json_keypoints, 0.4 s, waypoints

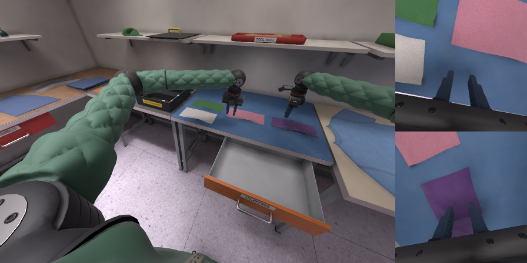R 978 -185 824, 0 0 -100, 99 -12 0, 30. L 846 129 831, 10 -1 -100, -1 -100 0, 29. Base. Camera 142 35 1271, 69 31 -66, 41 -91 0
{"right": {"points": [978.3, -184.3, 944.1, 953.2, -181.6, 824.2, 1002.5, -187.6, 824.0]}, "left": {"points": [834.2, 129.7, 950.1, 845.6, 104.7, 830.8, 845.9, 153.4, 830.6]}, "base": [0.0, 0.0, 0.000]}

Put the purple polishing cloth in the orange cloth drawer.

{"right": {"points": [985.3, -169.3, 941.5, 962.3, -174.8, 821.6, 1007.6, -164.0, 821.5]}, "left": {"points": [833.0, 79.5, 948.2, 847.6, 54.3, 829.3, 847.8, 103.1, 829.0]}}
